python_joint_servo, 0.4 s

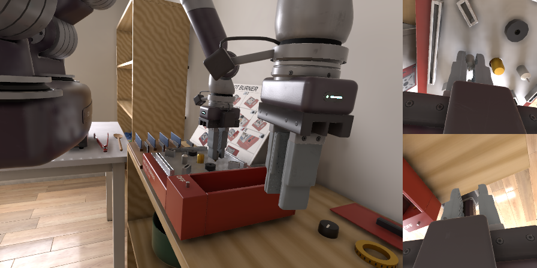R joints 23 1 47 100 0 32 -8, 352 -312 150, 0 0 -100, -26 -97 0, 26. L joints -22 43 12 95 0 30 -63, 449 27 81, -1 0 -100, -100 -8 1, 14. Torso joints 723. Base. Camera 158 -492 262, 41 88 -22, 91 -41 7
right.servo_j([0.399, 0.014, 0.821, 1.752, -0.002, 0.556, -0.135])
right.gripper.move(0.026)
left.servo_j([-0.392, 0.750, 0.215, 1.667, 0.007, 0.516, -1.104])
left.gripper.move(0.014)
torso.move(0.723)
base.move(0.000, 0.000, 0.000)

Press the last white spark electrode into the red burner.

right.servo_j([0.398, 0.015, 0.821, 1.751, -0.002, 0.556, -0.133])
left.servo_j([-0.391, 0.764, 0.219, 1.659, 0.005, 0.506, -1.103])
left.gripper.move(0.000)
